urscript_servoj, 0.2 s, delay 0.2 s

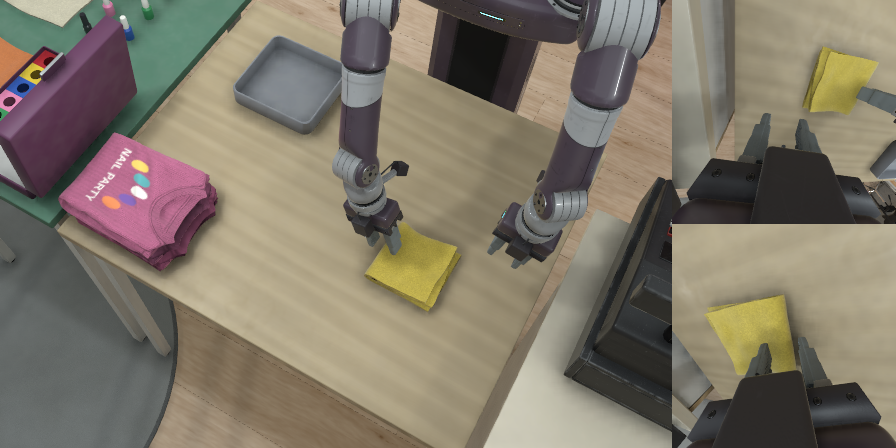R joints -23 73 31 49 41 25 -11, 484 56 44, 1 31 -95, -5 -95 -31, 40. L joints 18 47 34 81 24 24 -40, 442 273 141, -1 -18 -98, 1 -98 18, 38. Torso joints 881. Base. Camera 1090 299 1300, -42 -24 -88, -50 87 0
servoj([-0.3949, 1.2676, 0.5358, 0.8575, 0.7163, 0.4436, -0.1997]) # right
rq_move(146) # right
servoj([0.3107, 0.8128, 0.5876, 1.4054, 0.4151, 0.4259, -0.6910]) # left
rq_move(153) # left
set_torso([0.881])
set_base([0.000, 0.000, 0.0000])

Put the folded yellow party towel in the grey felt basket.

servoj([-0.3939, 1.3035, 0.5353, 0.8230, 0.7418, 0.4392, -0.2167]) # right
servoj([0.3109, 0.8137, 0.5871, 1.4047, 0.4146, 0.4268, -0.6906]) # left
